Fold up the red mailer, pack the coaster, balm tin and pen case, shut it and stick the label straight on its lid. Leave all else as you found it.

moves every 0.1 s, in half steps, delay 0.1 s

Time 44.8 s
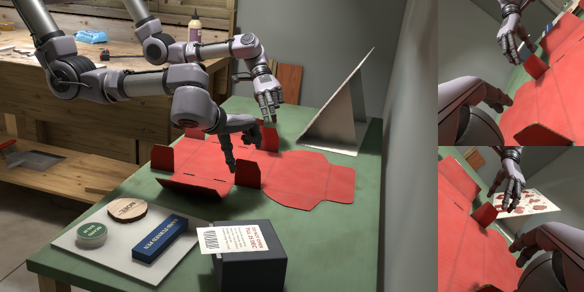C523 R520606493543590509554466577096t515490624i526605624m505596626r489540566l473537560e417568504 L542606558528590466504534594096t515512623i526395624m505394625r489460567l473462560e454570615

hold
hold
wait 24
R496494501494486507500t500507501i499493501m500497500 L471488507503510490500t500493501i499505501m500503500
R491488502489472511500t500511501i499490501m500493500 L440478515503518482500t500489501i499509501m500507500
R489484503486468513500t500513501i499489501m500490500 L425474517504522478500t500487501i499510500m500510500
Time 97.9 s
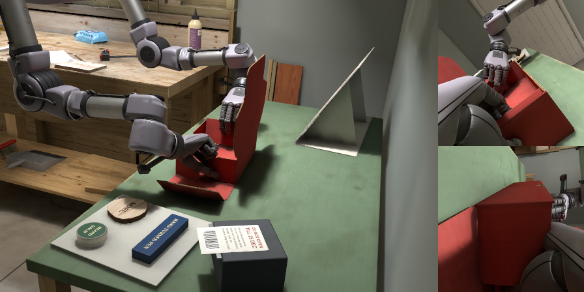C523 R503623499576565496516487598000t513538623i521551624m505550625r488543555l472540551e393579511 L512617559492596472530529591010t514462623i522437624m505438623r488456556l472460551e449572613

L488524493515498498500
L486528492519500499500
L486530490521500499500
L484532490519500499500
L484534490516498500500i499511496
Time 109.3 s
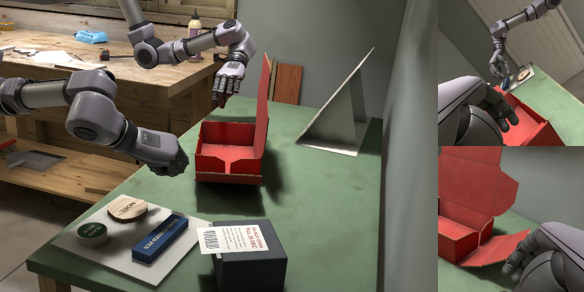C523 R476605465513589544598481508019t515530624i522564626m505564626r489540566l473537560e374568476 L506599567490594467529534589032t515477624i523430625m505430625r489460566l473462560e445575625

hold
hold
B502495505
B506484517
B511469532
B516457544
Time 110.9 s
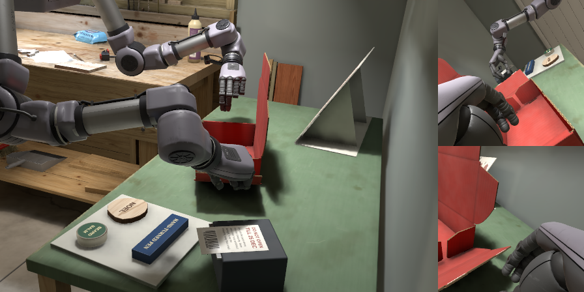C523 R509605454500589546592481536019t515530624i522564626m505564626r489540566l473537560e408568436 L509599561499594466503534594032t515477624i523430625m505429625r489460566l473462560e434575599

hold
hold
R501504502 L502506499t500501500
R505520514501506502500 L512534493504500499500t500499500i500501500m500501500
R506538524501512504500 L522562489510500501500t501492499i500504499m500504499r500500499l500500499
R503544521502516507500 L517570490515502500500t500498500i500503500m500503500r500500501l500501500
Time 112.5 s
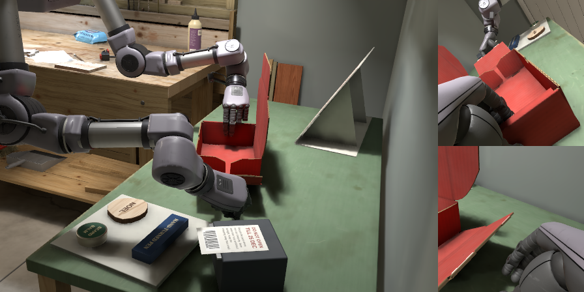C523 R509623459501586550600494508019t515530624i522564626m505564626r489540566l473537560e406575450 L513617558500599484503516599011t515470624i521442625m505444626r489460565l473462559e437574586

L497524497510500501500i500505500m500501500r500500502
L494530498512500501500i500505500
L492534498512500503500t501491498i500503499m500505498r500500504l500500499
L491532502t502476492i499509495m500512494r500500503l500500498
Lt504464484i499515492m500517490r500499501l500500497
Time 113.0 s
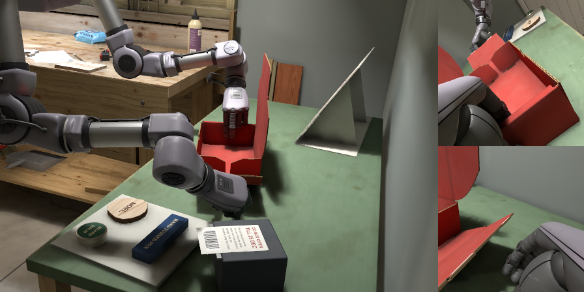C523 R510623459501587550600494508019t515530624i522564626m505564626r489540566l473537560e406575450 L513619557503600492503508600007t515470624i521448625m505447625r489459559l473462559e436574582

L491528502t505462481i499516491m500518489r500499500
Lt505462481i499517492m500518489r500499500l500500498
Ll500500498
Lr500501500l500500498
R496500499 Lr500501500l500500498
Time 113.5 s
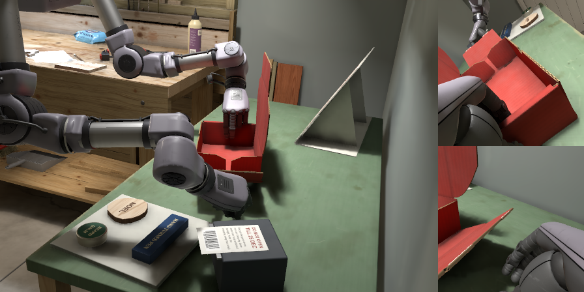C523 R510623459501586550600494508019t515530624i522564626m505564626r489540566l473537560e406575450 L513620558503600494504506600003t515467624i521449624m505449624r488456556l473462555e436574581

R494500498
Ll500499498
hold
hold
L492530500l500499499
L492532500
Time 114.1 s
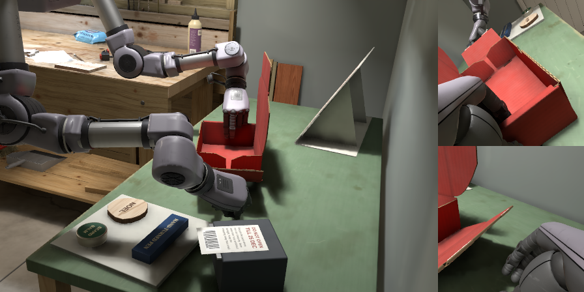C523 R509623459501587550600494508019t515530624i522564626m505564626r489540566l473537560e406575449 L513620558502600494504506600003t514468624i521450624m505450624r488456556l473461552e437574581

L492534500
hold
hold
R499506520500502500500t500497500i500503500m500503500
R501510542499506502500t500494500i501506500m500506500
R501510550t500491500i501509500m500509500
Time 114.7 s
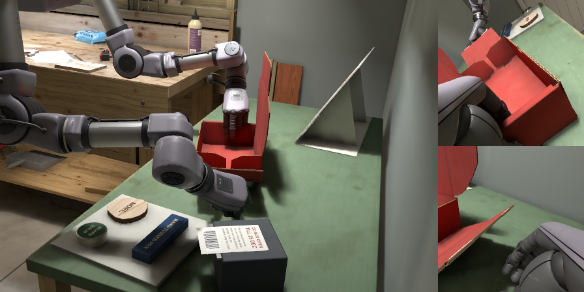C523 R509623461502587550600494507021t515529624i522565626m505565626r489540566l473537560e406576451 L513620557502600494504506600003t514468624i521450624m505450624r488456555l472460552e437574581

R499506543499502502500t500489500i501510500m500510500
R499504535499502502500t500489500i501511500m500511500
R498502532500502500500t500491500i501508500m500509500 L491532502
R495494528502504494500
R494484523503508488500
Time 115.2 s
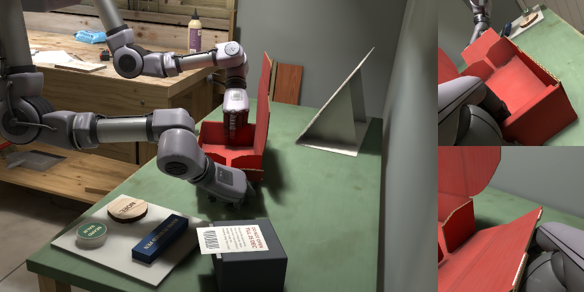C523 R510625472502587550600495504051t515514625i523580626m505580626r489540566l473537560e405579462 L513620558502600494504506600003t514468624i521450624m505450624r488457555l472460552e437574581

R492476523509514482500
R489472524513518476500
R486474527515520473500
R490478530519520474500
R493484533519520476500
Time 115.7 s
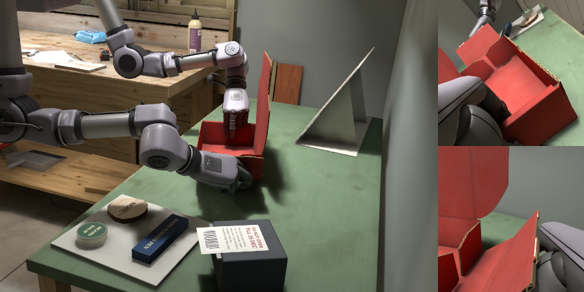C523 R509618480527578556596476488055t515512625i524582626m505582626r489540566l473537560e392581470 L513620558502600494504506600003t514468624i521450624m505450624r488457555l472460552e437574581

R495486536519520476500
R498490537514518477500
R503490534511514476500
R503490528500508475500
R499494518492500475500i500501500
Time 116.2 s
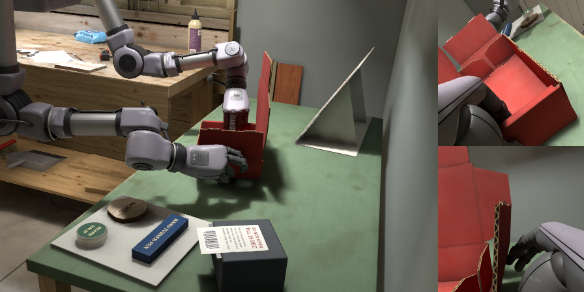C523 R511613490552562559585458469055t514512625i524581626m505582626r489540566l473537560e385581482 L513620558502600494503506600003t514468624i521450624m505450624r488457555l472460552e437574581

R496494515484492473500t501500500
R495494511482490473500t503500500
R497496505488492482500
Rt503500500
hold
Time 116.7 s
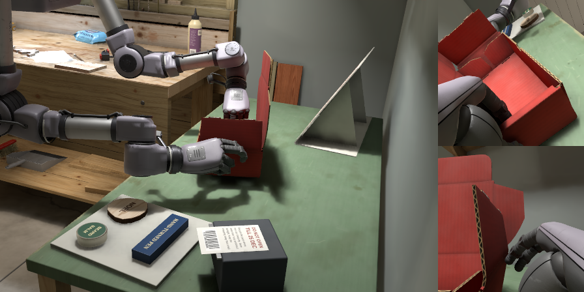C523 R511612492561557555576439479055t514512624i524582626m505582626r489540566l473537560e384581477 L513620558502600494503506600003t514468624i521450624m505450624r488457555l472460552e437574582

hold
Rt502500500 L491532495503500505500
Ri500501499 L491530494505500503500
L491530494507500504500
L492530492507500504500
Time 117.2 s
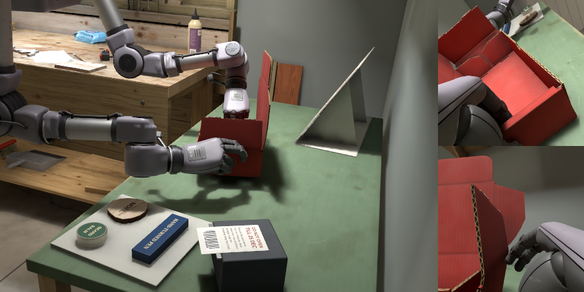C523 R511612492561557555576439480056t514512624i524582625m505582626r489540566l473537560e385581477 L513620558501600498503502600003t514468624i521450624m505451623r488457556l472460552e437573580

Rt503500500 L492528492508500502500
L492528492508500502500
Ri500500501
hold
Ri500499501
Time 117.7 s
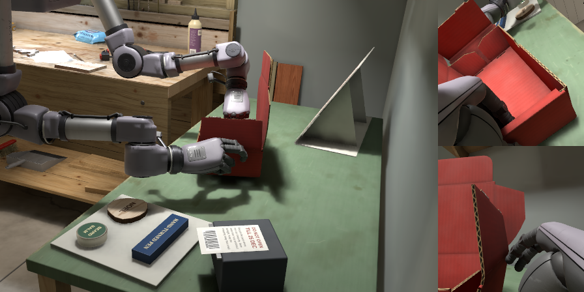C523 R511612492561557555576439480056t515512624i524583625m505582626r489540566l473537560e385581477 L513620557501600503503497600003t514470624i521452623m505452623r488457556l472460552e437573576

hold
Rt503499501i500501500m500502500
R498500499499502496500t503494501i501506500m500505500
R498498499498506491500t504492501i501508500m500506500
R496496499498506491500t504492500
R496498501500504492500i500502500
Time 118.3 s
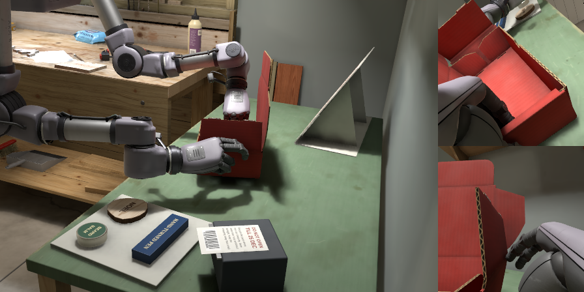C523 R511611492565555552572434479067t514506625i524589626m505588626r489540566l473538560e384581476 L513620557501600503503497600003t514470624i521452623m505452623r488457556l472460552e437573576

R496498501499504489500t505495499i500499499
R496498501497500489500t505494499i500501500m500503500
R497498505492490490500
R500496508490480491500t505495500
R499498510486474490500t506496500
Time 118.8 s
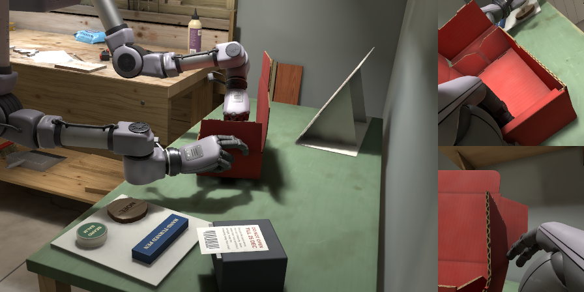C523 R511610493568551552567427485074t514501624i524591626m505591626r489540566l473537560e384581471 L513620557501600503503497600003t514469624i521452623m505452623r488457556l472460552e437573576

R497498510485470488500t505498500
R497498510485468488500t503501501m500499500
R497496510484468490500t500509501i500497500m500497500r500501499l500500499
R499496510484468490500t498517501i500494500m500494499r500500497l500500497
R499498510484470490500t499524499i499490500m500490499
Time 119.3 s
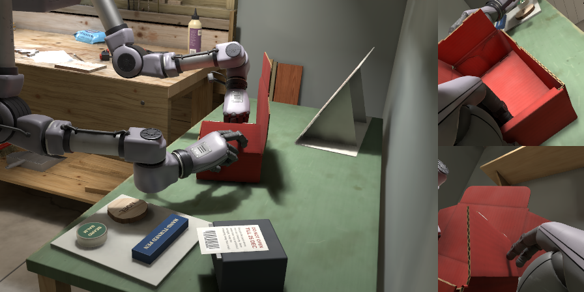C523 R511609496558553562559420513071t516503625i524589626m505589626r489540565l473538559e392580463 L513620557501600503503497600003t514469624i521451623m505452623r488457556l472460552e437573576

R498500508486470490500t501534494i499483499m500484497r500500497l500500497
R496502507489468493500t502525495i499486499m500488498r500500497l500500498
R498502506491468494500t503509499i500495500m500498500r500500497l500500498
R498504508493468494500t503502500i500494499m500497501r500500497l500500498
R497504510493470496500t503496501i500497500m500499501r500501497l500500498
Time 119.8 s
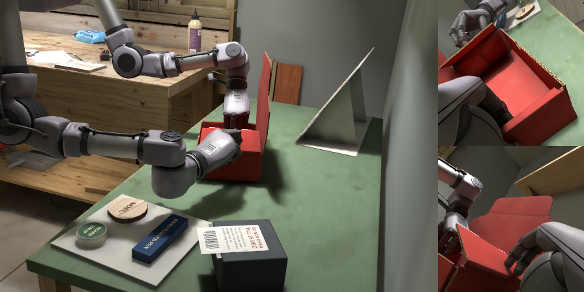C523 R510609497544556570544419538034t512527623i523577625m505575624r489540560l473538555e403579459 L513620557501600504503496600003t514469624i521452623m505452623r488457556l472460552e437573576

R497504512493470496500t503497501i500498500m500499501l500501498
R495506511493468496500t504498501r500501499
R495506511493468496500t504501500r500501500l500501500
R495508511490468497500r500500502l500500502
R493512511490468497500r500500503
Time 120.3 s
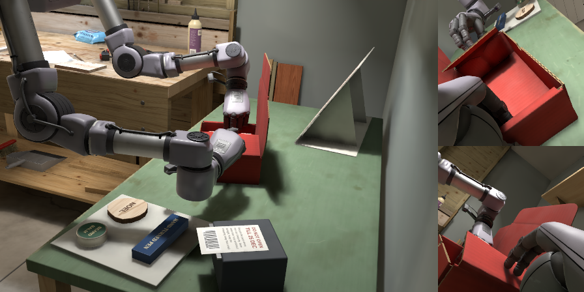C523 R510609499524561576524421556039t511521624i523575625m505574625r488541558l473539554e419575458 L513620557501600504503496600003t514469624i521452623m505452623r488457556l472460552e437573576

R492512508490468497500r500499503l500500502
R492514508490468497500r500500503l500500502
R492512506490474499500
R493512504489480501500r500500501
R493512504489484501500
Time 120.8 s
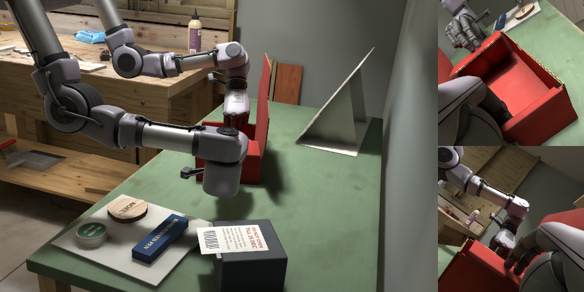C523 R509611499508567574508425566038t513522623i523575625m505575625r489541562l473538556e430571460 L513620557501600504503496600003t514469624i521452623m505452623r488457556l472460552e437573576

R495512503489488501500t501504500i500496499m500495499
R496512501489492501500
R496512501489496501500
R496510501489498501500
R496510501491500502500t499500500i500497500m500495499
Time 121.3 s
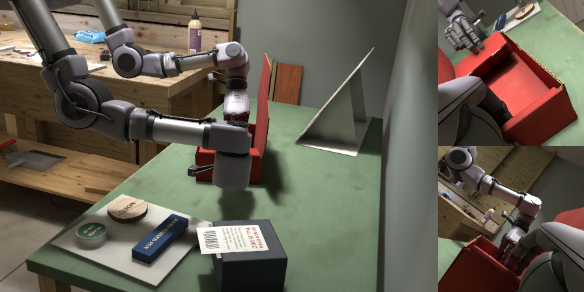C523 R508612499503573568502432573034t514525623i523574625m505574625r489541563l473538556e435569462 L513620557501600504503496600003t514469624i521452623m505452623r488457556l472460552e437573576

R496510499489500501500
R496510499489500501500
R498510499489502501500m500497500
R498510499487502501500t502501500m500498500
R496508499485500500500i500499500
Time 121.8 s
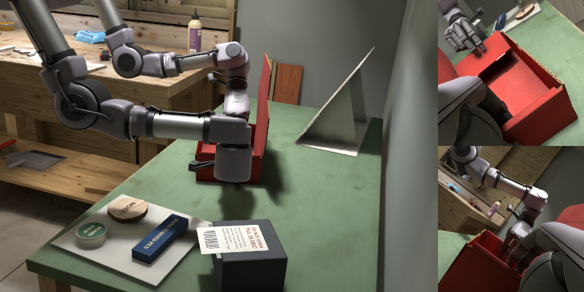C523 R508614499502579561502439579032t513525623i523572625m505572625r489541563l473538556e434570464 L513620557501600504503496600003t514469624i521452623m505452623r488457556l472460552e437573576

R496506499485500502500
R496508499487502503500t501501500
Rt501504500i500496500m500496500
Rt501505499m500495499
R496500499500500500500t500506499i500495499m500495499 L496502499500500500500
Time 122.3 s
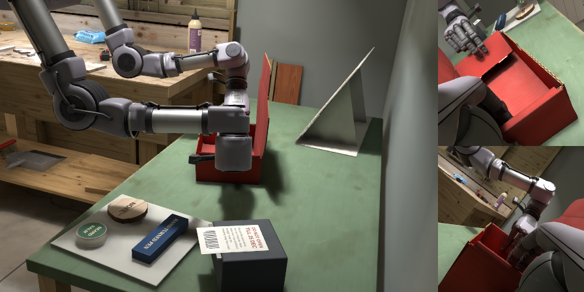C523 R508614498502584554502446584026t516529623i523570625m505570624r489541563l473538556e433571465 L513620557501600504503496600003t514469624i521451623m505452623r488457556l472460552e437573576

Rt500507499i500495499m500495499r500500499l500500499
R498502499
Rt501508499i500496500m500496500 L500504500
Rt501508498i500496500m500495500
Rt501509498i500495499m500495499
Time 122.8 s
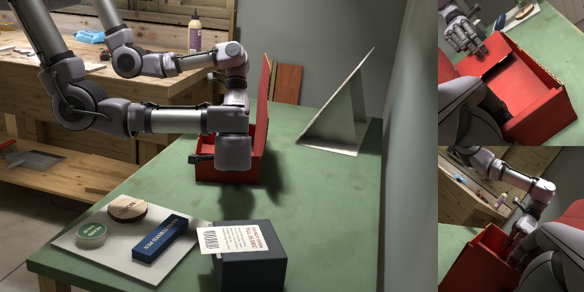C523 R508614498502584554502446584023t515530624i522567625m505567625r489541562l473538556e433571465 L513620557501600504503496600003t514469624i521451624m505451624r488457556l472460552e437573576

Rt501509498i500495499m500494499
R501506502498500501500 L496516499498500501500
R503510505494500500500t501509498 L494530500497500503500
R503508505492500500500 L492532500
R501506504489502501500i500496499m500496498 L492532500
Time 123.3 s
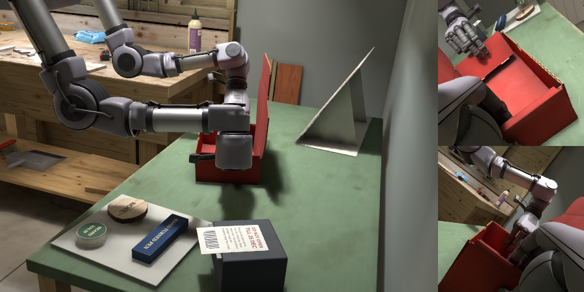C523 R508615498501586552502448586017t516533623i522565625m505565625r489541562l473538556e433571466 L513620557501600503504497600003t514469624i521451623m505451623r488457556l472460552e437572576

R498506506487502501500t499507498m500495498
R498506506487500501500t499508497i500496499
R498506506489500501500t500509497r500500499
R498506506489500501500t500510497i500496499m500495498
R498506506488500499500t500511497l500500499
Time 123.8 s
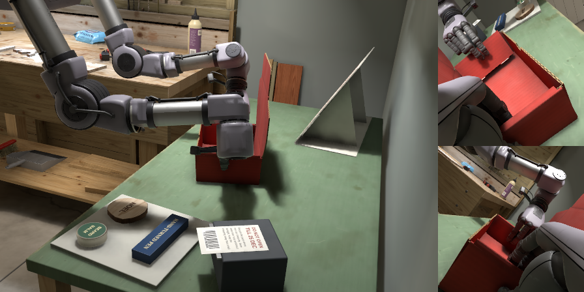C523 R509615498501591541503459591014t516534622i522563624m505563624r489541561l473538556e433572470 L513620557502600503503496600003t514469624i521451623m505451623r488457555l472460552e437572576

R498508506488500499500t500513496i500494499m500494498
Rt500514496m500493498r500501499
Rt500515495
Rt500516495i500494498m500493498
hold
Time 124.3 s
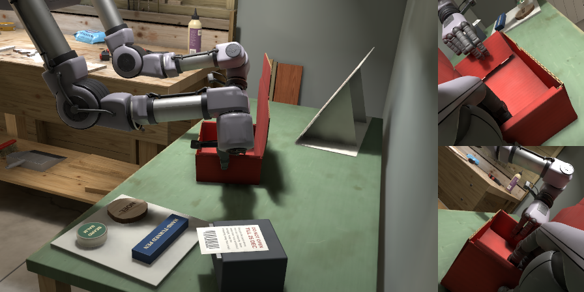C523 R509615498501593536502464593013t516534622i522562624m505562624r488542560l473538555e432573471 L513620557502600504503496600003t514469624i521451623m505452623r488457555l472460552e437573576

Rt500518494i500493498m500492497r500500499l500501499
hold
R497508505498500501500t500520493i499492498m500491497
Rt501520491i499491497m500490496l500500499
R497510505498500501500t501521491i499490497r500500499
R497510505498502501500t501522491m500490496
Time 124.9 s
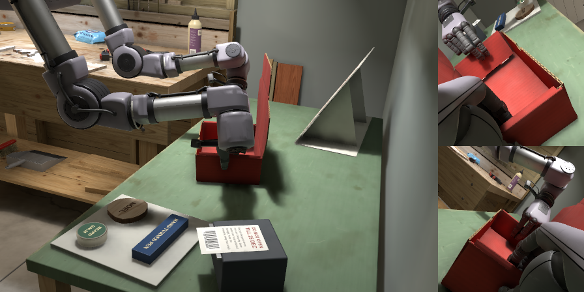C523 R509615498501594535502465594012t516535622i522562624m505562624r488542559l473539553e432573472 L513620557502600504503496600003t514469624i521451623m505452623r488457555l472460552e437573576

R497510505496502501500t501523491i499490497m500489496
Rt501524490i499489497
Rt502525489i499489496m500488495r500501499
R497512505
Rt502527488i499488496m500488495l500501499
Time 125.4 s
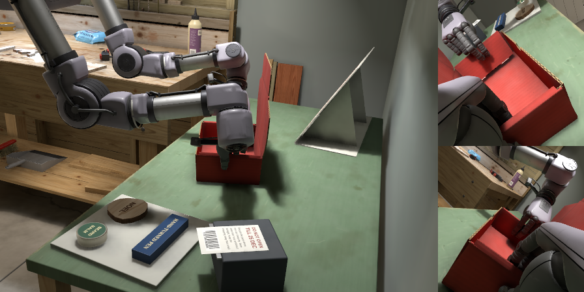C523 R509616498501594533503467594011t515536622i522561624m505562623r488542558l473539553e432573473 L513620557502600504503496600003t514469624i521451623m505452623r488457555l472460552e437573576

hold
Rt502528486i499487495m500487494r500500499
hold
R496516507498500501500t503529486i499486495m500486494l500500499
R495522509494500500500t503530485
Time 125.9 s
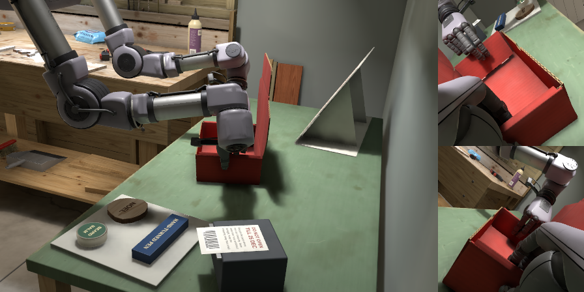C523 R509616498501595533503467594010t515536622i522561624m505562623r488543557l472540552e432573473 L513620557502600504503496600003t514469624i521451623m505452623r488457555l472460552e437573576

R493526511494500500500t504529485i499485494m500485493
R491532510493500502500
R490532514489500503500
R489532518483500502500
R489534520481500501500t504524488m500487495
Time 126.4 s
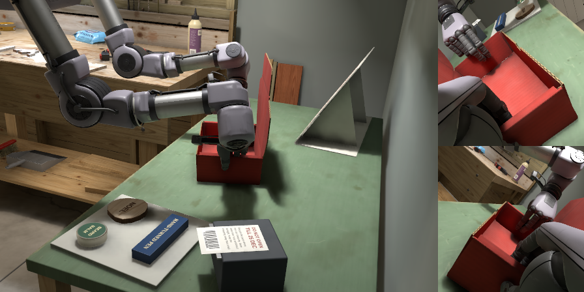C523 R509617498501597525503475597004t516541620i522559623m505560622r488542556l472540551e432573476 L513620557502600504503496600003t514470624i521452623m505452623r488457555l472460552e437572576

R489536520481500503500
R488538522482500504500
R488538522484500504500
R487540519486500505500
R487540519488500505500
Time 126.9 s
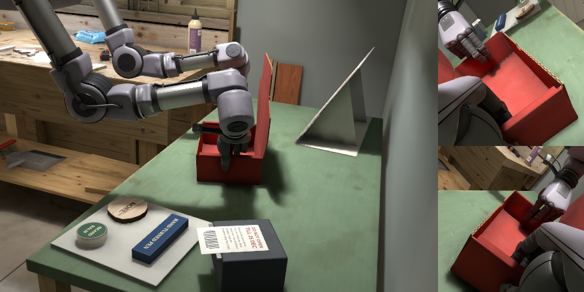C523 R509618498502600508503492600003t516539620i521556622m505557621r488543555l472540551e432573484 L513620556502600504503496600003t514470624i521452623m505452623r488457555l472460552e437573576

hold
R486538515
R486536513501502504500
hold
hold
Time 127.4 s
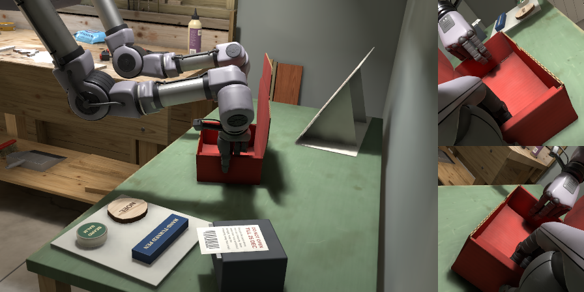C523 R509618499502600502503498600003t516537621i521554621m505555620r488543554l472540551e432573487 L513620556502600504503496600003t514470624i521452623m505452623r488457555l472460552e437573576

hold
Rt503524490i500495499m500496499r500500501
Rt502521493i500497500m500497500
Rt502518494i500499500m500499501
Rt502517495
R485534510t502517494i500501500m500500501
Rt501516495
